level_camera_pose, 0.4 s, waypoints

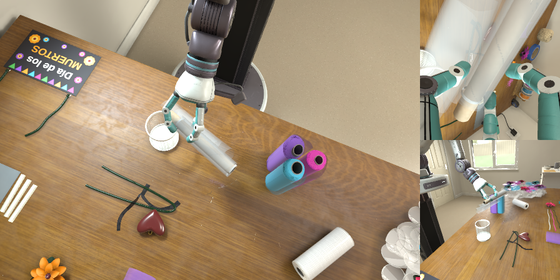R -6 551 209, -19 75 -64, -58 -61 -54, 40, tips 0 -30 124, 22 13 122, -21 12 122. Camera 774, 8 94 32, 100 -8 0
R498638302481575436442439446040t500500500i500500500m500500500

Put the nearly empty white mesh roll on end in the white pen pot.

R493629307474563427503425434025t500508498i494497498m505497498
